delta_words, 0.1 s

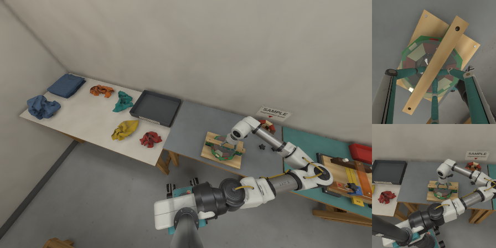R 297 927 336, -1 100 4, -33 3 -94, 26, tips 0 -29 199, 11 9 197, -11 9 197. Base. Camera 1044, -1 87 50, 100 1 0

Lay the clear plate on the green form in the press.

R down 5 tipaway 0 close 15t500533489i498479495m502479495 B500500500
